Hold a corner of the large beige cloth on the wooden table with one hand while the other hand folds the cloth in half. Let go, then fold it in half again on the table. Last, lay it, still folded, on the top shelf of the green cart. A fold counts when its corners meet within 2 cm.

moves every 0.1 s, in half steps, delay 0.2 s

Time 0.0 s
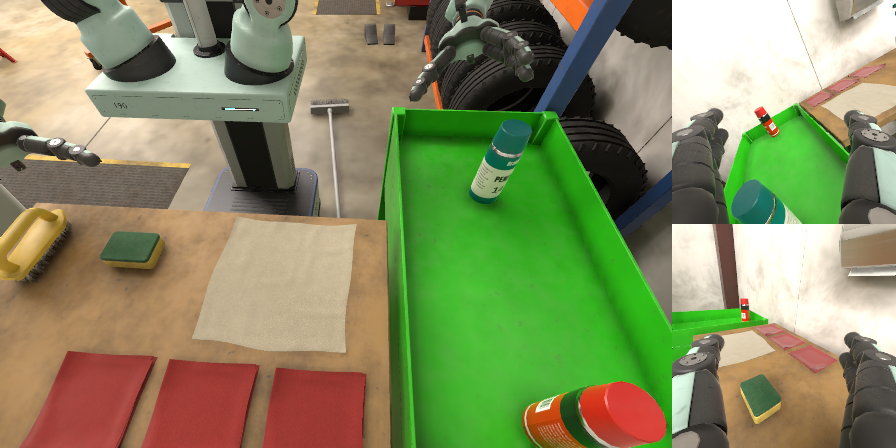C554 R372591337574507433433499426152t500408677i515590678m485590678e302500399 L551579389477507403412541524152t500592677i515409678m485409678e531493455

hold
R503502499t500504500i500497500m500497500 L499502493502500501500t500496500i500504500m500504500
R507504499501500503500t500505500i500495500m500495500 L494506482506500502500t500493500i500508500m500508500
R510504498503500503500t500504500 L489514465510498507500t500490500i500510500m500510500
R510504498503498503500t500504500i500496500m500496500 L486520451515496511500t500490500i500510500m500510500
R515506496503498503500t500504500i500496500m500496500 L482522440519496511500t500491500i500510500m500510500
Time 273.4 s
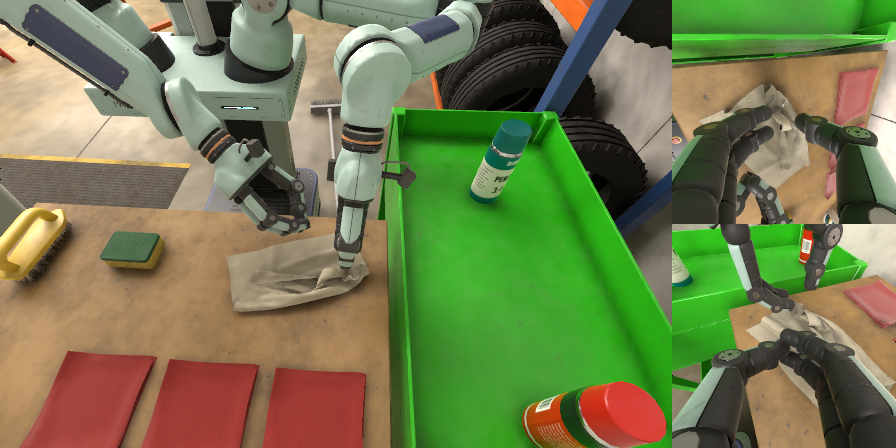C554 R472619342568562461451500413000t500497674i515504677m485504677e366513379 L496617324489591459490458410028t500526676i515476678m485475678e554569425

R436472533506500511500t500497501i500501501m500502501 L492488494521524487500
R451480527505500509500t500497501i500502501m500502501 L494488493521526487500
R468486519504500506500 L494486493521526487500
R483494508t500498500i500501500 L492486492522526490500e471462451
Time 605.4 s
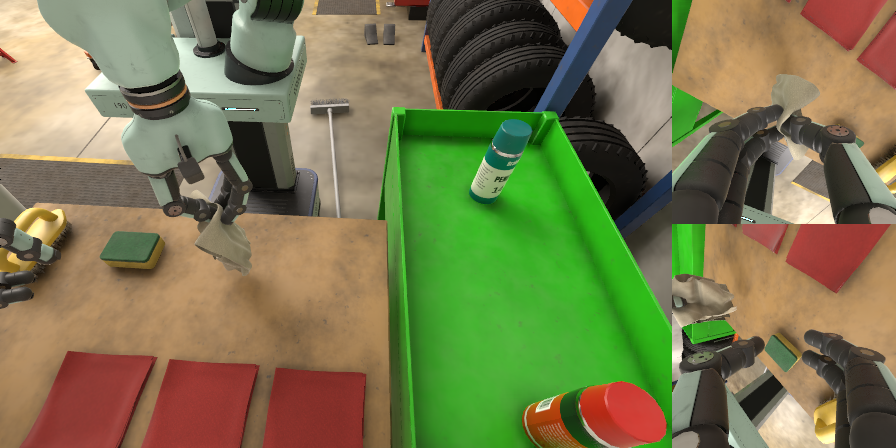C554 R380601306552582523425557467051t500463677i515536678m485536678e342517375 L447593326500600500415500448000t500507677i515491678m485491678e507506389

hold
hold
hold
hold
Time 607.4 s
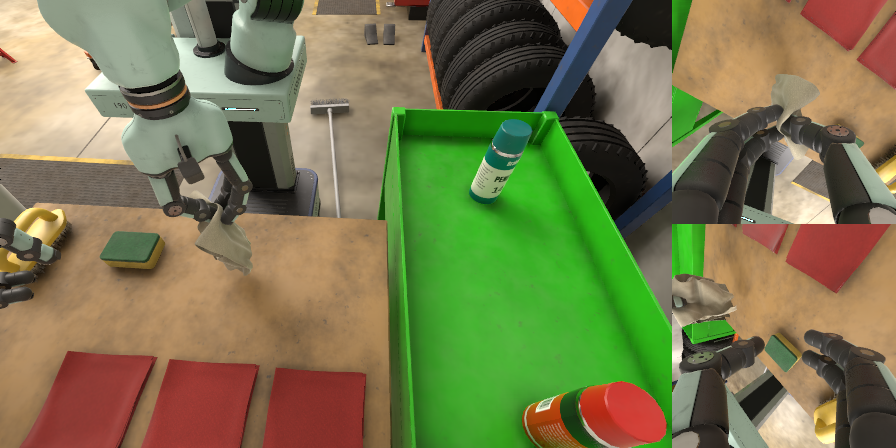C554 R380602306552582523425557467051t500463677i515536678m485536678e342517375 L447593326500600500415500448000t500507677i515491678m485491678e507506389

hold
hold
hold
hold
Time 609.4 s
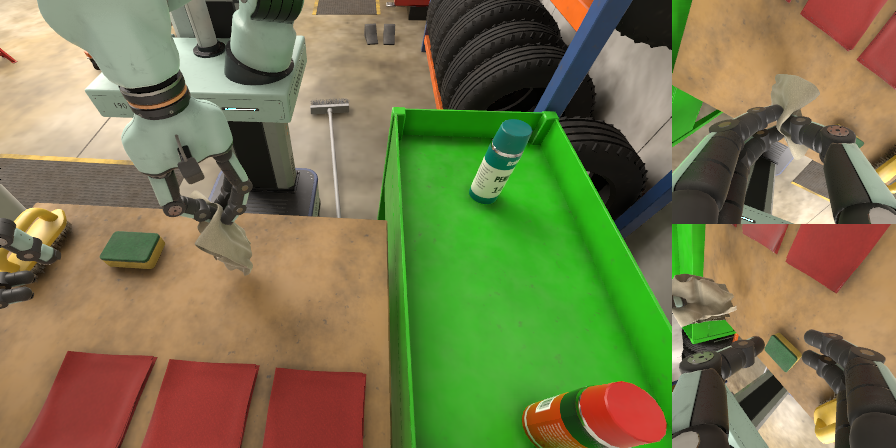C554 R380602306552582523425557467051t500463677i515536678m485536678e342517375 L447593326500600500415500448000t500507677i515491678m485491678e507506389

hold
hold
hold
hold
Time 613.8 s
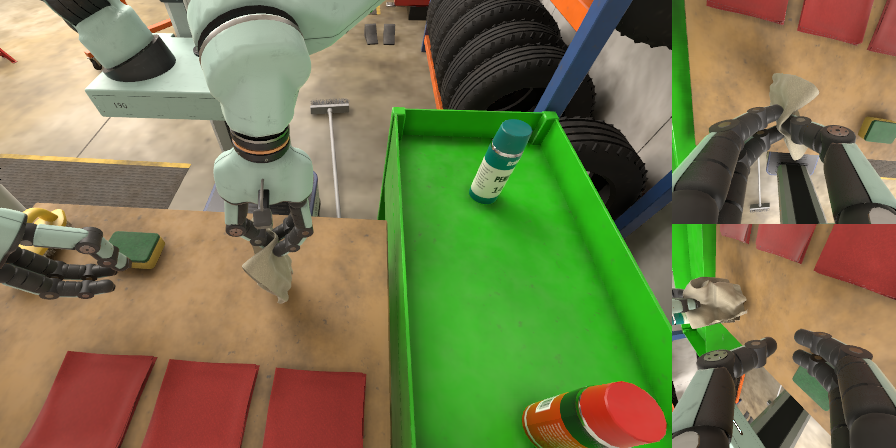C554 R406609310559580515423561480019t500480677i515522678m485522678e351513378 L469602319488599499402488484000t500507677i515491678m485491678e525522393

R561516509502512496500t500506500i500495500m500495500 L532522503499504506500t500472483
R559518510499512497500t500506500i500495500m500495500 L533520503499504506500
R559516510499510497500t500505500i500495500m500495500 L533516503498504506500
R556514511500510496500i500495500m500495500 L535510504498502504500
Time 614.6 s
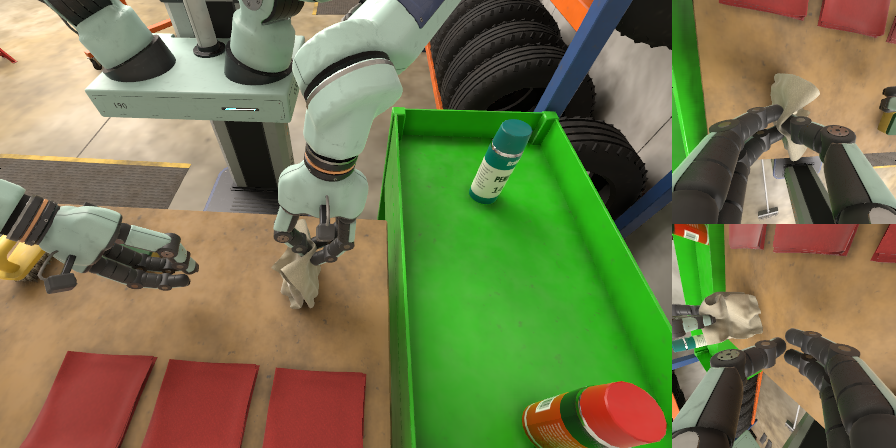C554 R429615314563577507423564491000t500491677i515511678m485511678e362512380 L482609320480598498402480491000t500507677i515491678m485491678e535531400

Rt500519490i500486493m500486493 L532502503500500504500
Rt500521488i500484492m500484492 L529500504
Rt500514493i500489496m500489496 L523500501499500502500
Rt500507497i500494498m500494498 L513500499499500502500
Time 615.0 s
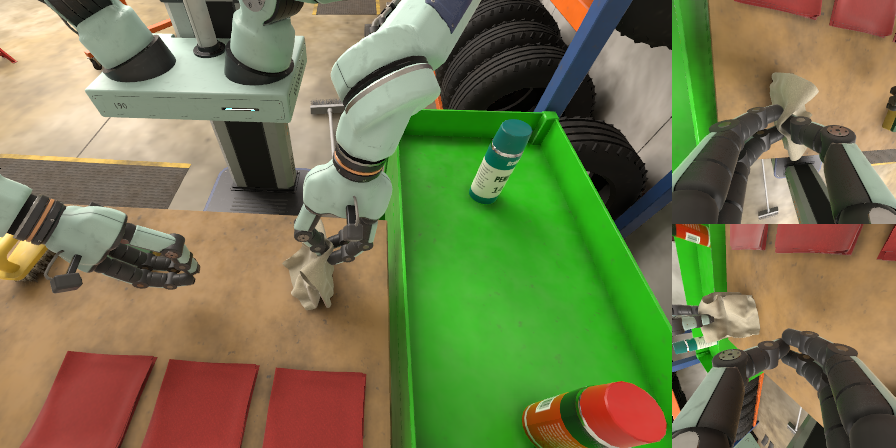C554 R430615314564577506424564492000t500497674i515506676m485506676e362512380 L489610320477597498403477491000t500507677i515491678m485491678e539534403

Rt500501499i500499500m500499500 L506500501
Rt500497501i500502501m500502501 L502500501
Rt500498500
Rm500502500
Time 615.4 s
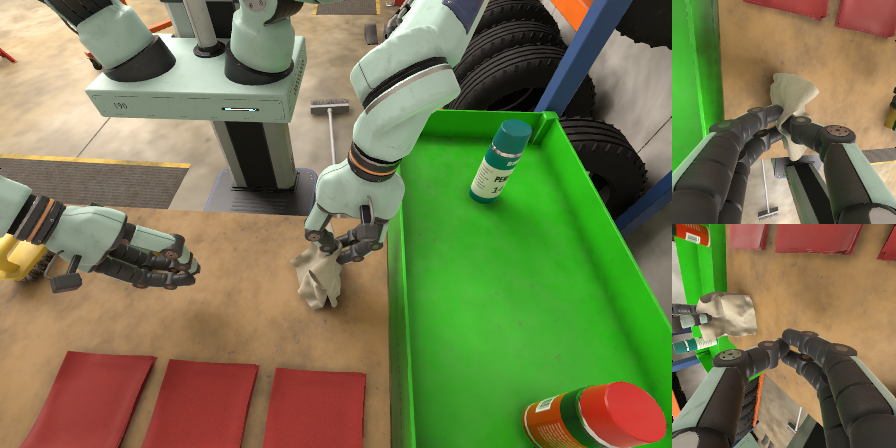C554 R430615314564577506424564492000t500495675i515507677m485507677e362512380 L492610321476597498403476491000t500507677i515491678m485491678e540535405

Ri500501500m500501500
hold
hold
Rt500501500i500499500
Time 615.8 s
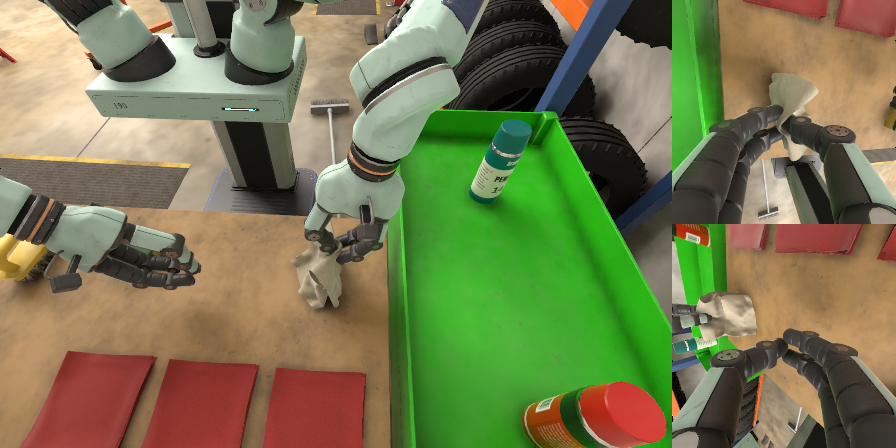C554 R430615314564577506424564492000t500494675i515508678m485508677e362512380 L492610321476597498403476491000t500507677i515491678m485491678e540535405

Rm500499500
hold
hold
hold
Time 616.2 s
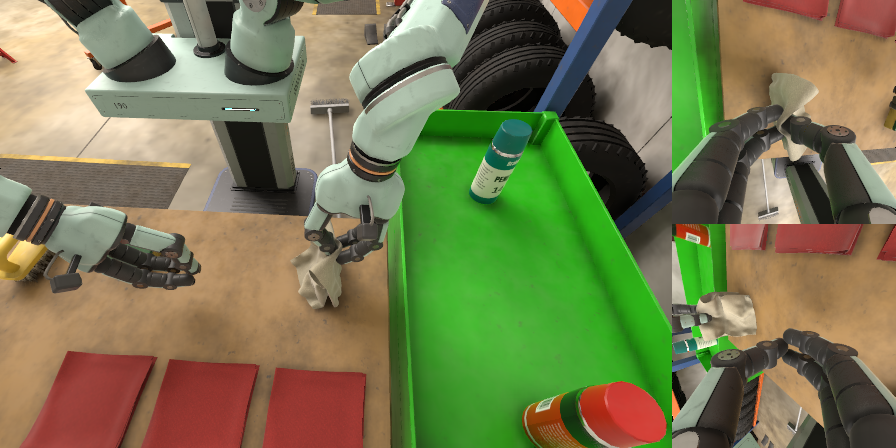C554 R430615314564577506424564492000t500494675i515508678m485508677e362512380 L492610321476597498403476491000t500507677i515491678m485491678e540535405

hold
hold
hold
hold
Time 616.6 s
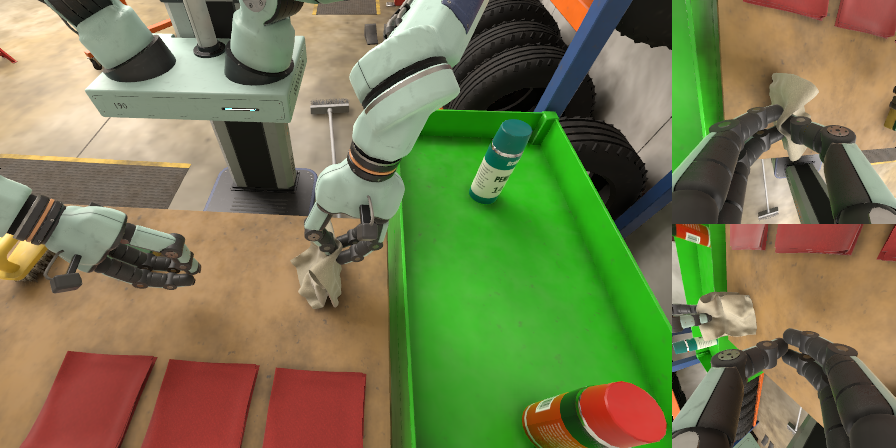C554 R430615314564577506424564492000t500494675i515508678m485508677e362512380 L492610321476597498403476491000t500507677i515491678m485491678e540535405

hold
hold
hold
R502502501496496500500i500500499m500501500
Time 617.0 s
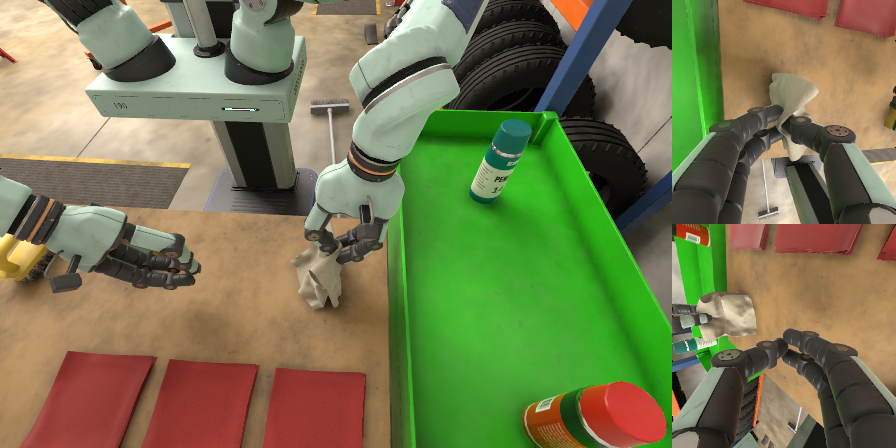C554 R430615314564577506424564492000t500494675i515508678m485508677e362512380 L492610321476597498403476491000t500507677i515491678m485491678e540535405

R508502501492492499500t500493501i500506500m500506500
R514502502486486496500t500482502i500516501m500515501
R518504503481480494500t500478501i500519501m500519501
R520504504477478492500t500484500
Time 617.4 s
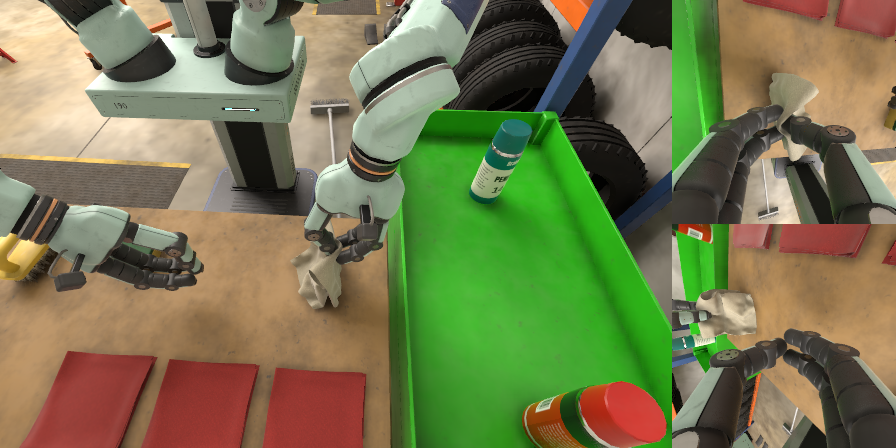C554 R431615315564576506425564487000t500490676i515511677m485511677e362512380 L492610321476597498403476491000t500507677i515491678m485491678e540535405

R521504502476476494500i500508500
R523504503476476494500t500497500
R523506503476476494500
R521506502477474492500
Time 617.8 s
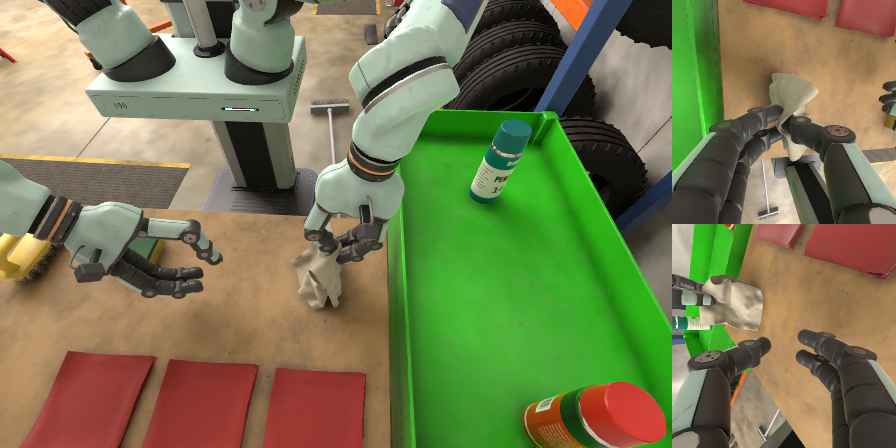C554 R436616315567574505432564464034t500471677i515528678m485528678e360513379 L492610321476597498403476491000t500507677i515491678m485491678e540535405

R521504502477474492500
R523504503477476492500
R523504503475476493500
R523504503475476493500
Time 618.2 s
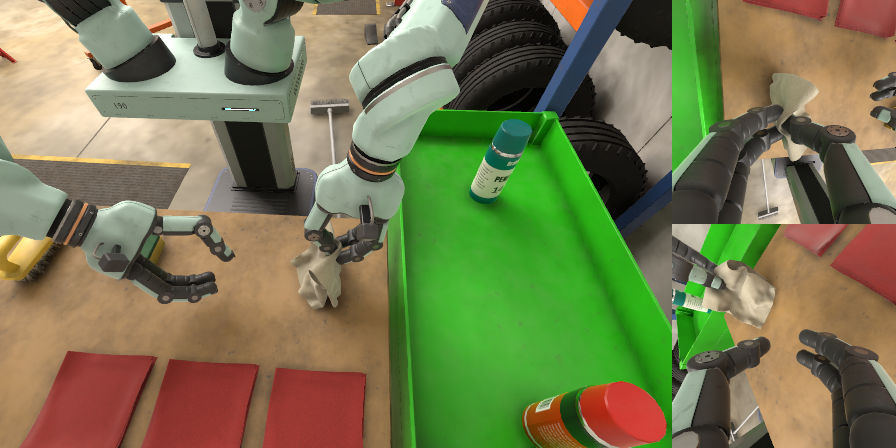C554 R441618316570572505444559442036t500470677i515529678m485528678e358516377 L492610321476597498403476491000t500507677i515491678m485491678e540535405

R523506501477476492500
R523506501477476492500
R523504503476476494500
R521504502476476494500
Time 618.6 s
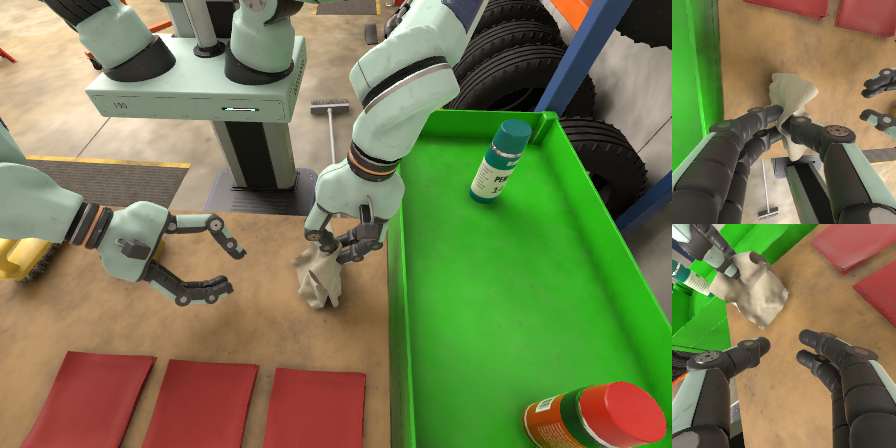C554 R446619316572569505459549423036t500470677i515529678m485528678e356520375 L492610321476597498403476491000t500507677i515491678m485491678e540535405

R521504502477474492500
R522506501477474492500
R523504501477476492500
R523504503476476494500
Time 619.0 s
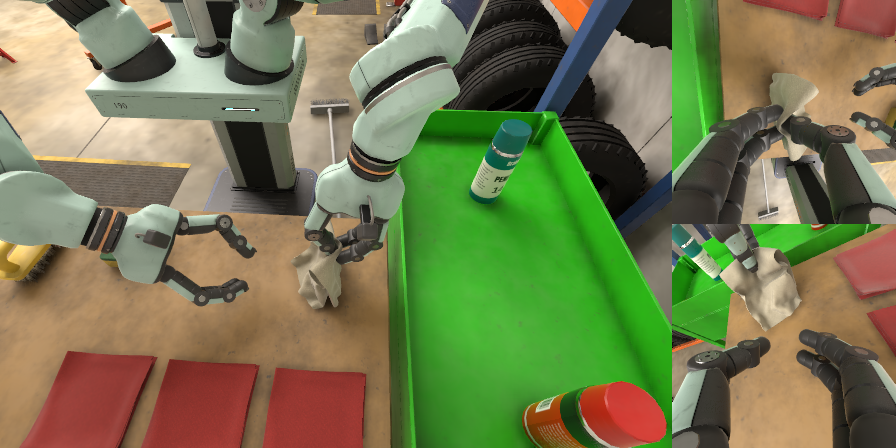C554 R451619317574566507477536410036t500470677i515529678m485528678e356524373 L492610321476597498403476491000t500507677i515491678m485491678e540535405

R523504503476476494500
R523504503477476492500
R523506501477476492500
R523504501476476494500
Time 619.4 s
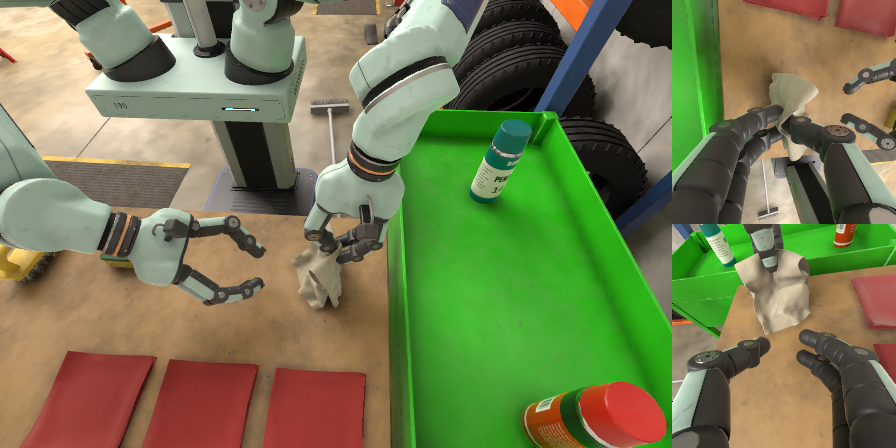C554 R455620317576565509493522403036t500470677i515529678m485528678e356529371 L492610321476597498403476491000t500507677i515491678m485491678e540535405

R523506503476476494500
R523504503475474492500
R521506502477474492500
R522504501476476494500
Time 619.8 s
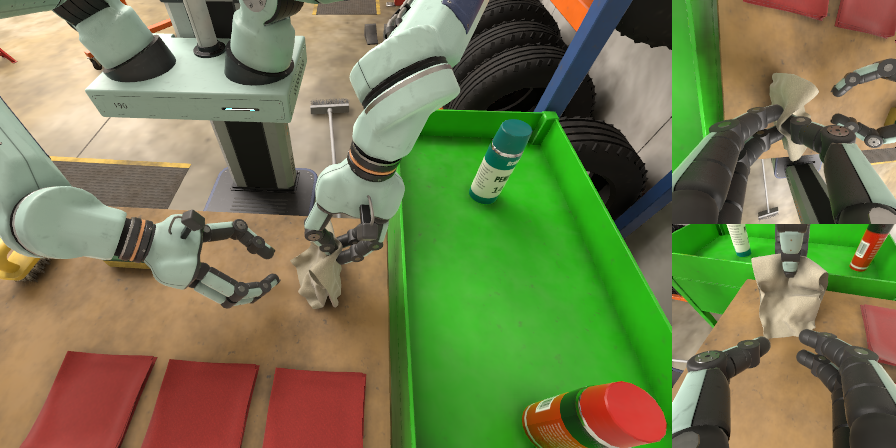C554 R460622318577563513514503401036t500470677i515529678m485528678e357534369 L492610321476597498403476491000t500507677i515491678m485491678e540535405

R525506502478478495500
R529508504483482495500
R531514504489488495500
R534516502494494498500
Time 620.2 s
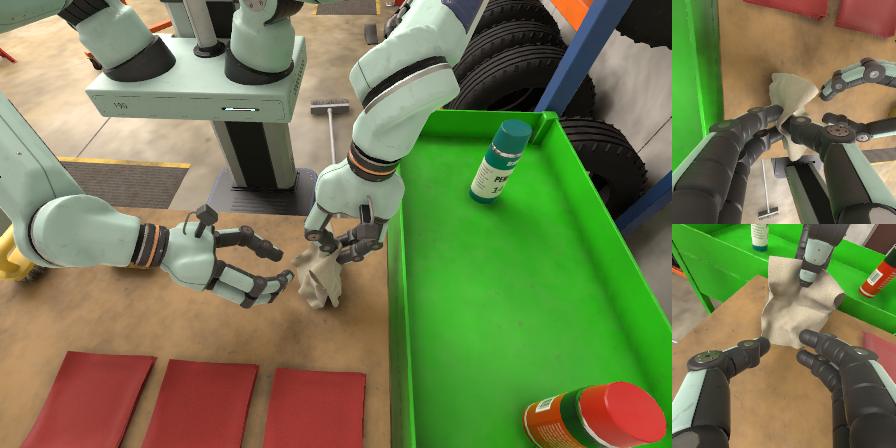C554 R465622318577562516529487405036t500470677i515529678m485528678e360540368 L492610321476597498403476491000t500507677i515491678m485491678e540535405

R536520502
R535520504
R531522504
R523520503 L496502500
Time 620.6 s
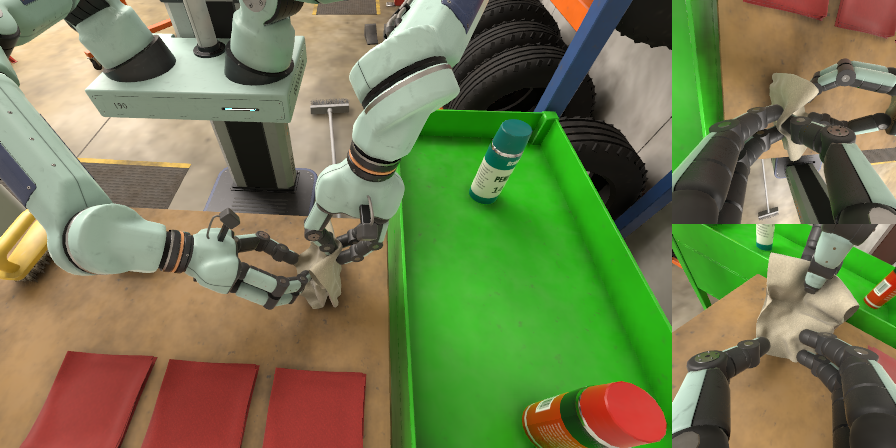C554 R473627319577561518535482408036t500470677i515529678m485528678e366546368 L492610321476597498403476491000t500507677i515491678m485491678e540534405

R515518500498500499500 L494506499499500502500
R506514501 L494508499
R503508499 L496508500499500502500
R500504500 L496508500
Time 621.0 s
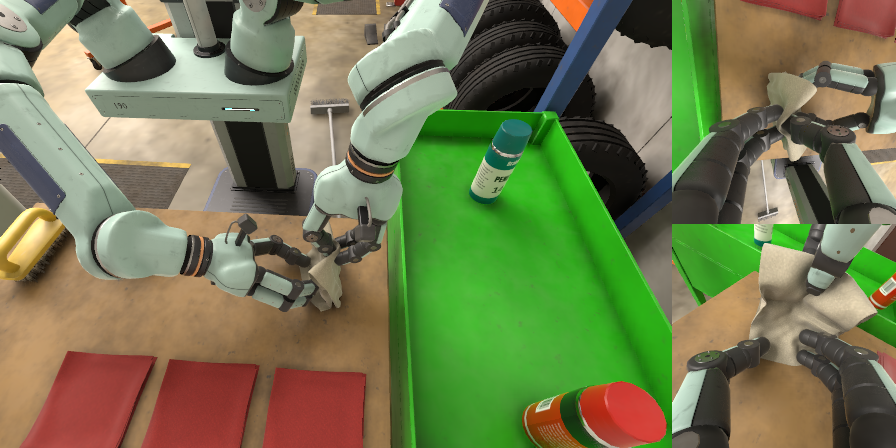C554 R477631320577561517535482408036t500470677i515529678m485528678e370550368 L491611320475597497404475491000t500507677i515491678m485491678e540535405

L496506500
hold
Rt500499500
hold
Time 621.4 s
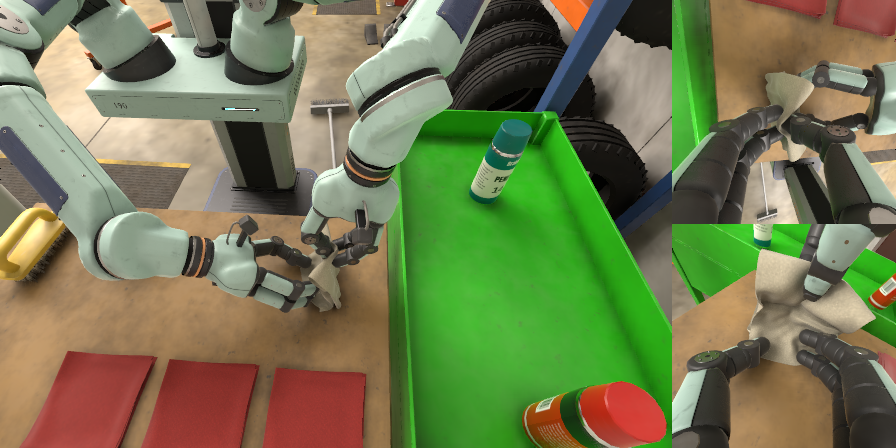C554 R477631320578561517535481408035t500470677i515529678m485528678e371551368 L490612321475597497404474491000t500507677i515491678m485491678e540536405

hold
hold
hold
hold
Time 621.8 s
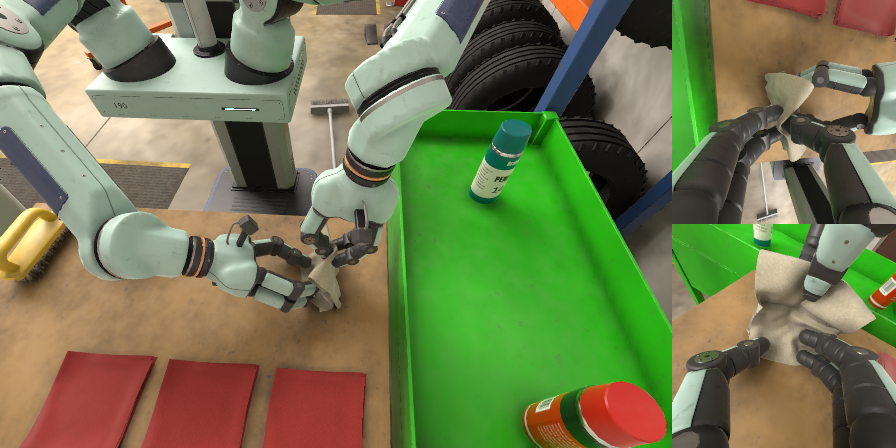C554 R477631320578561517535481408036t500470676i515529678m485528678e371551368 L490612321475597497404474491000t500507677i515491678m485491678e540536405

Rm500501500
hold
R492504499 L498502499
R481504498 L496506498
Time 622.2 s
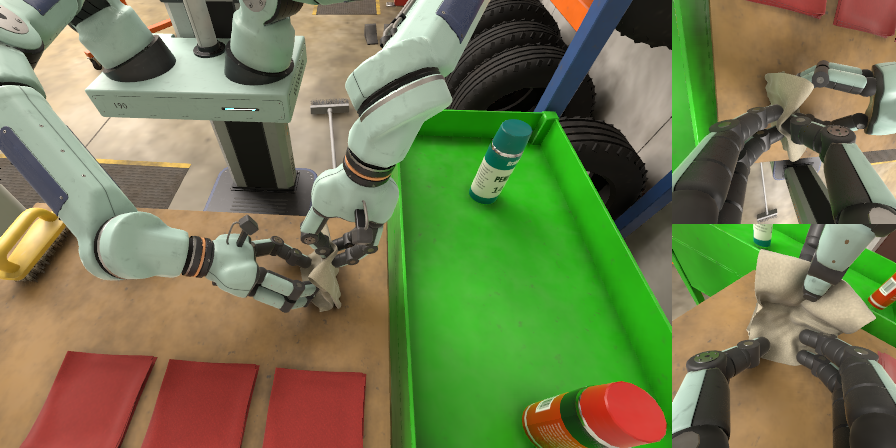C554 R477631320578561517535481408036t500470676i515529678m485528678e370551368 L490612321475597497404474491000t500507677i515491678m485491678e540536405

R473504497 L492510499
R471504496 L489510500
R470504498t500498501 L489510500501500498500
R470504498m500499500 L489510500
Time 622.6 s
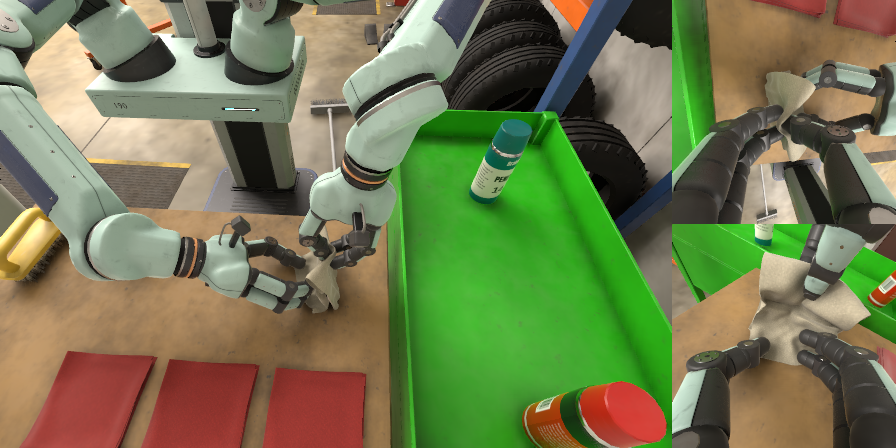C554 R475631319578561517535481408036t500471676i515529678m485529678e368550368 L489613320474597497404474491000t500507677i515491678m485491678e540537404

R470504498 L487510499501500498500e497508492
R468504497 L486510498499500497500e496508489
R467504497t500498500 L483512499499500497500e496506489
R466504498 L481512498502500496500
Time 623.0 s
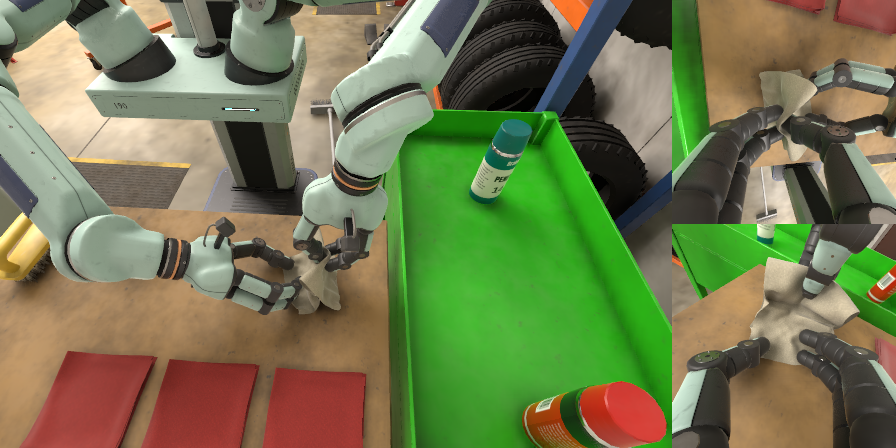C554 R468631319578560517535481408036t500470677i515529678m485529678e363549367 L487616320476597498403476491000t500507677i515491678m485491678e539538403

R464504498 L481512498502500496500
R467504497 L481512498500500496500
R467504497 L481514498
R466504498 L479514498499500497500
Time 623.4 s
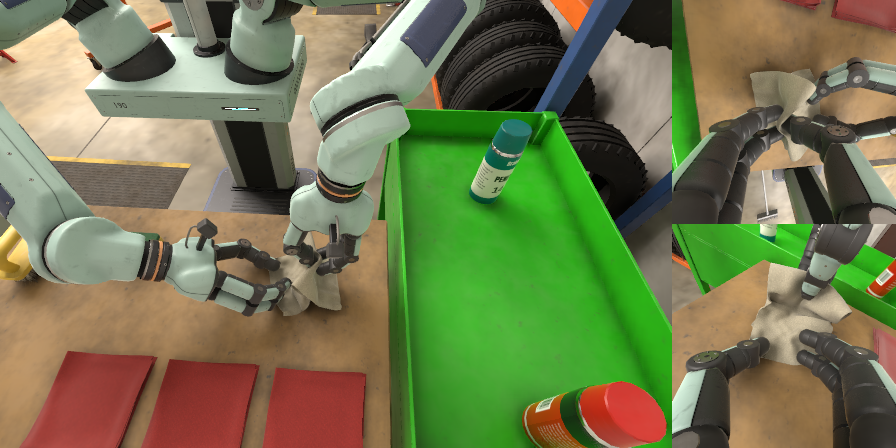C554 R462631318578560517535481408036t500470676i515529678m485529678e358547366 L483619320478598498403478491000t500507677i515491678m485491678e538538400

R466504498 L477514499500500496500
R465504496 L475514498501500494500
R465504496 L477516497
R467504497 L476516496500500496500
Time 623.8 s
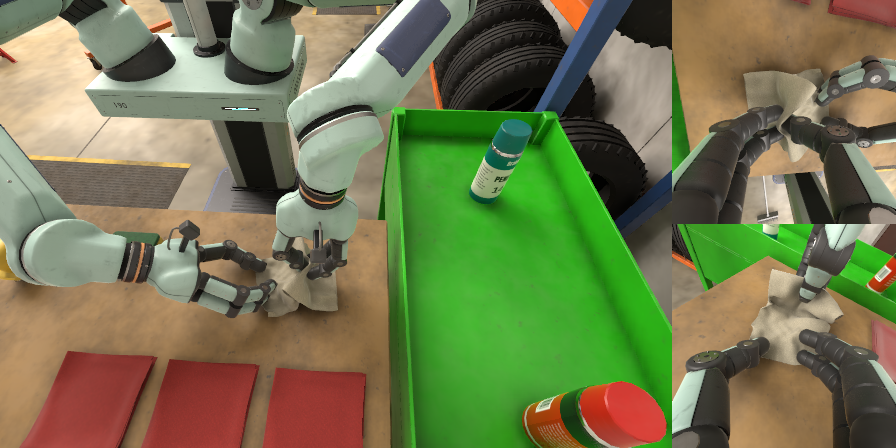C554 R455631318578560517535481408036t500470676i515529678m485529678e353546366 L478622319481598498402481491000t500507677i515491678m485491678e536538397

R470504500 L477514499500500496500
R470504498 L474512500500500496500e485506480
R468504497 L477514499501500494500e487508484
R470504498 L477514499
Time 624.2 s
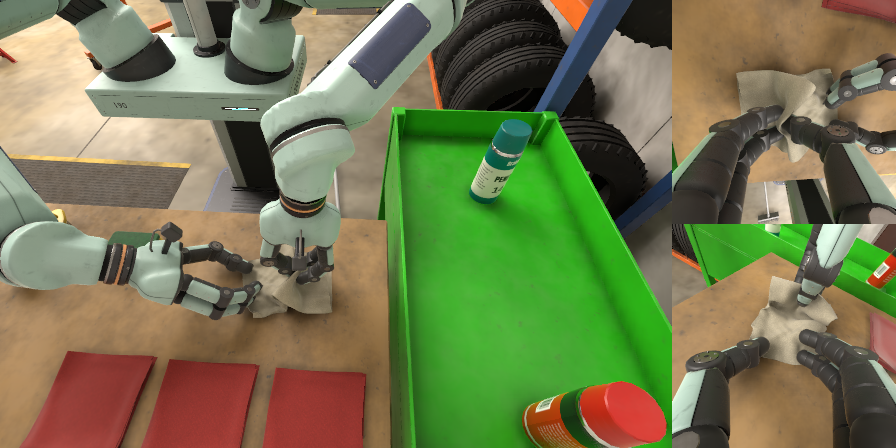C554 R449631317578560517535481408036t500470676i515529678m485529678e348545366 L473625319484599498402484490000t500507677i515491678m485491678e533539393

R470504498t500499501 L475512498500500496500
R470504498 L475512498500500496500
R473504497e488492503 L476510496500500496500
R473504497 L477512497501500494500
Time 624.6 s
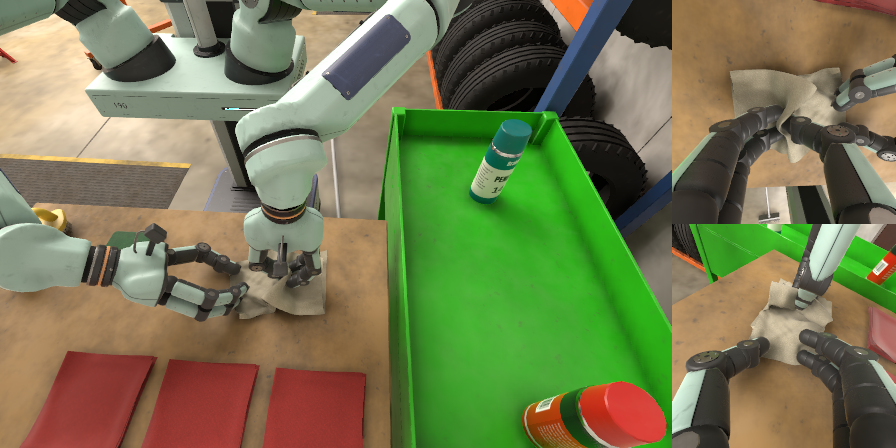C554 R444631316578560517535481408036t500470676i515529678m485529678e344544366 L469628319488599499401488490000t500507677i515491678m485491678e529540389

R478504499 L483508499
hold
hold
Rt500498500m500499499
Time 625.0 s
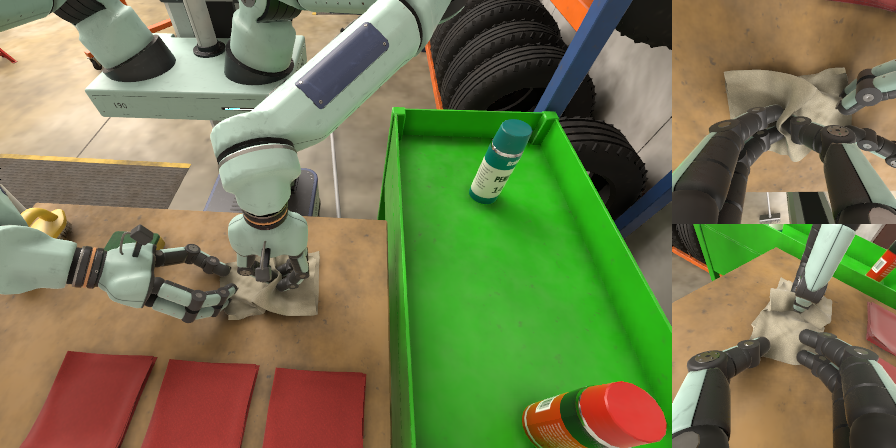C554 R439631316578560517535481408036t500470677i515529678m485529678e342543366 L464630318491600499401491491000t500507677i515491678m485491678e526540385

hold
L498500499
hold
Rt500497501
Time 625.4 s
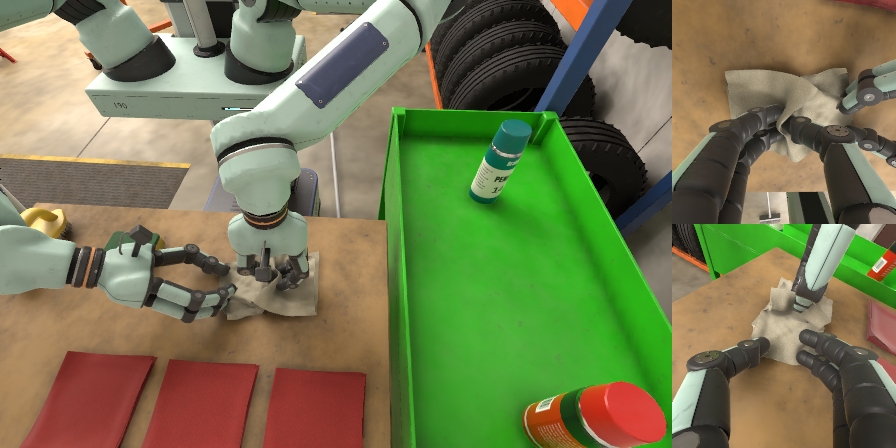C554 R439631316578560517535482408035t500470677i515529678m485528677e342543366 L464630318491600499401491491000t500507677i515491678m485491678e526539385

Rm500500501
hold
Rm500501501
hold
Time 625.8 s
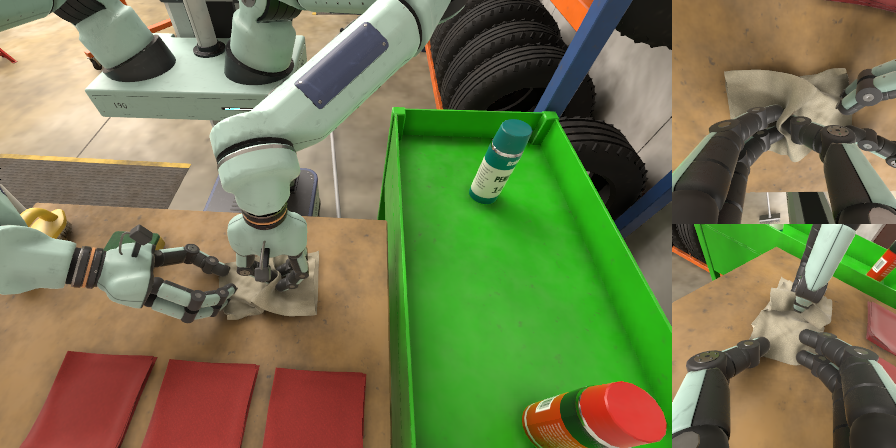C554 R439631316578561517535482408036t500470677i515529678m485528678e342543366 L464630318491600499401491491000t500507677i515491678m485491678e525539385

hold
hold
hold
hold
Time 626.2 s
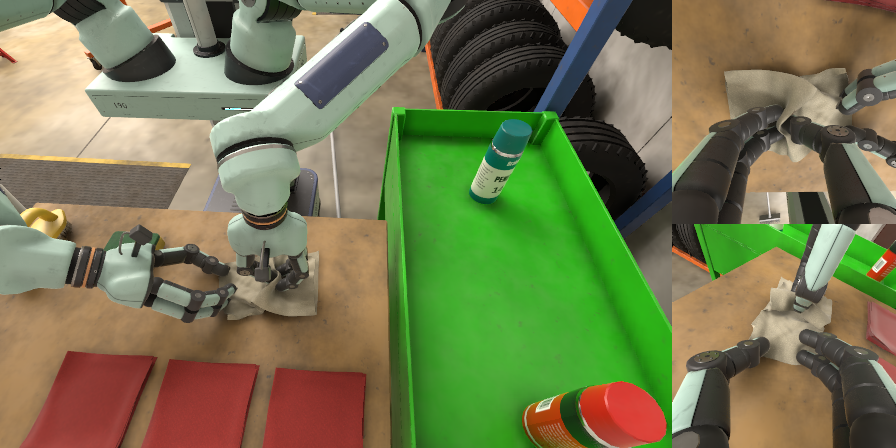C554 R439631316578561517535481408036t500470677i515529678m485528678e342543366 L464630318491600499401491491000t500507677i515491678m485491678e525539385

hold
Rt500498500
Rm500501500
hold
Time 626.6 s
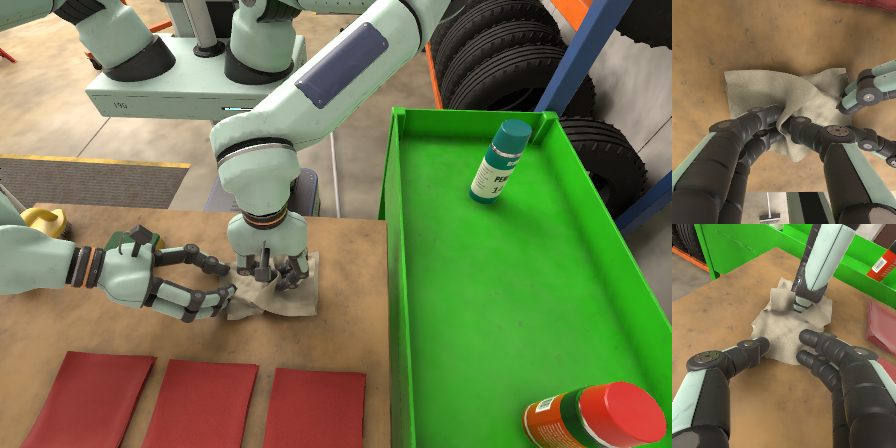C554 R439631316578561517535481408036t500470677i515529678m485528678e342543366 L464630318491600499401491491000t500507677i515491678m485491678e525539385

hold
hold
hold
hold
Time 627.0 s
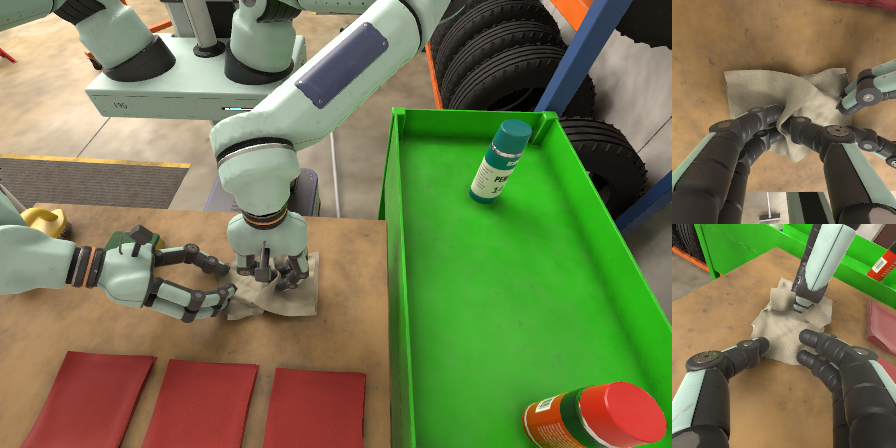C554 R439631316578561517535481408036t500470676i515529678m485529678e342543367 L464630318491600499401491491000t500507677i515491678m485491678e525539385

Rt500498501
hold
hold
hold
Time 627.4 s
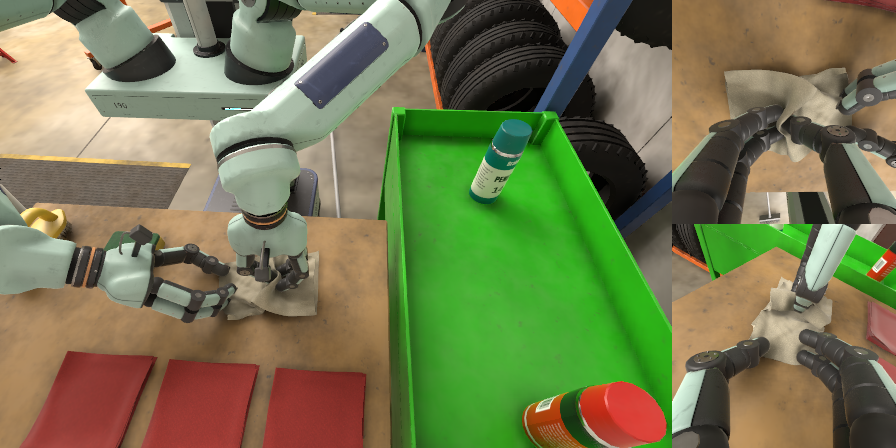C554 R439631316578561517535481408036t500470676i515529678m485529678e342543367 L464630318491600499401491491000t500507677i515491678m485491678e525539385

hold
hold
hold
hold
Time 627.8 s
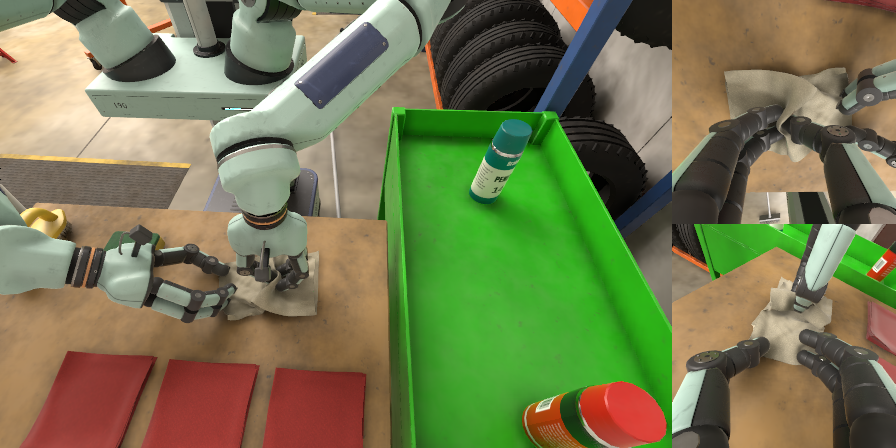C554 R439631316578561517535482408036t500470677i515529678m485529678e342543366 L464630318491600499401491491000t500507677i515491678m485491678e525539385

hold
hold
hold
hold
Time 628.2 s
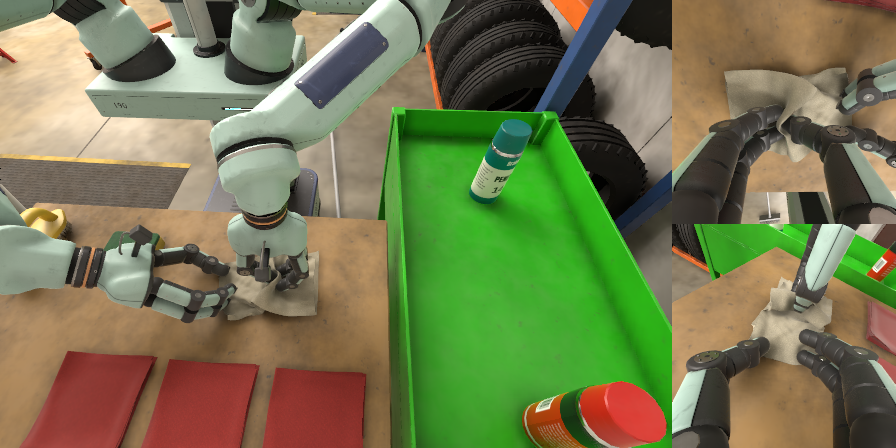C554 R439631316578561517535482408036t500470677i515529678m485529678e342543366 L464630318491600499401491491000t500507677i515491678m485491678e525539385

hold
Rm500499500
hold
L500500500501500503500t500474484i500519490m500520490
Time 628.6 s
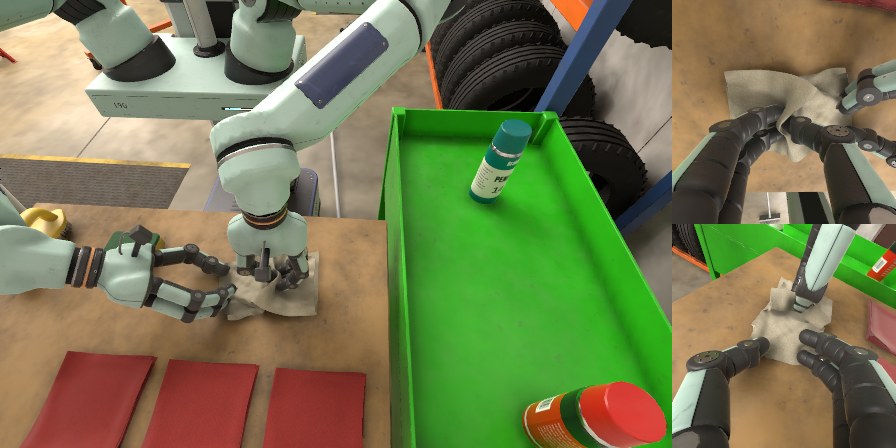C554 R439631316578561517535482408036t500470677i515529678m485529678e342543366 L464630318491600499401491491000t500507677i515491678m485491678e525539385

L498502499499500506500t500492493i500505496m500505496
L498502499498500510500t500517499i500484500m500484500
L496502500499500513500t500525501i500476501m500476501
R497504501 L496502500499500513500t500530502i500474502m500473502
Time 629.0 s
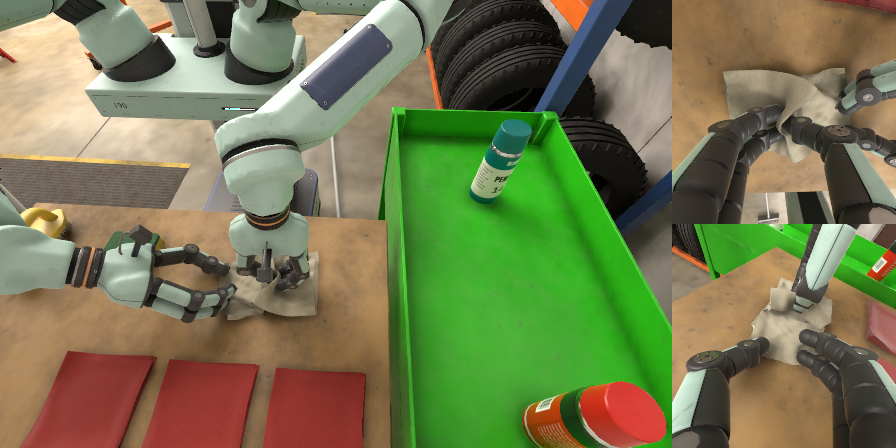C554 R439631316578561517535482408036t500470677i515529678m485528678e342543366 L464630318488599499401488491000t500508675i515490677m485490677e526540386

R494504499 L496502498500500511500t500518501i500485501m500485501
R491504501 L496500498500500511500t500507500i500494500m500494500
R489504500 L496504498499500513500i500497500m500497500
R489504500 L497504501499500513500m500497500
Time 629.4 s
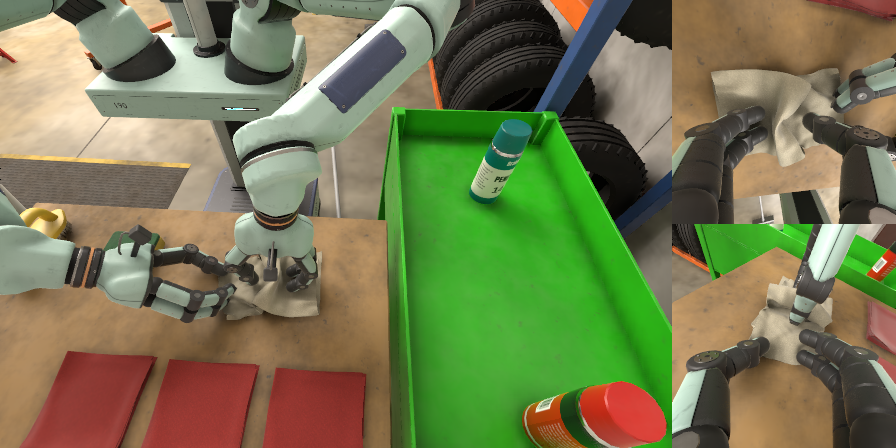C554 R438631316578561517535482408036t500470677i515529678m485528678e341543366 L463630318481598498402481491047t500536677i515466678m485467678e529543388

R489504500m500501500 L499504502499500513500
R487504499 L502502501499500513500e520532515
R488504497 L504502502498500514500
R490502498 L504502500499500513500
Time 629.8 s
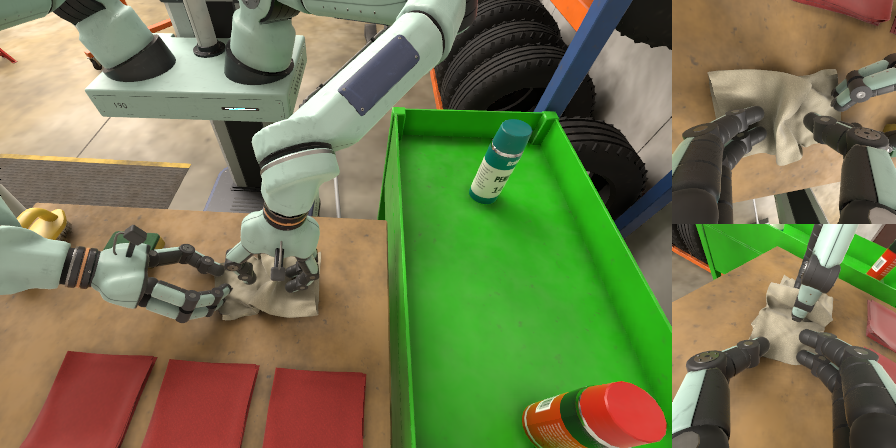C554 R436631316578560517535482408036t500470677i515529678m485529678e340543367 L463629318472596497404472491050t500537677i515465678m485465678e532546390

R490502498t500499500 L502502501
R489504500m500499500 L500502500501500503500
R489502500 L500500500i500498501
R490502498 L502500501
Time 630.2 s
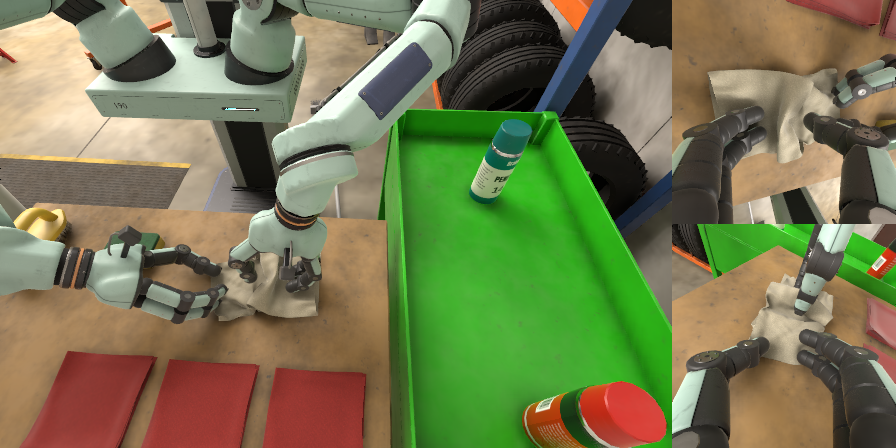C554 R435631316578561517535482408037t500470677i515529678m485529678e339542367 L463629318466594496406466491050t500537677i515465678m485465678e536551393

R488502497 L504500502
R487502499 L504500502m500498501
R489502500 L506502501i500498500
R489502500 L506502501
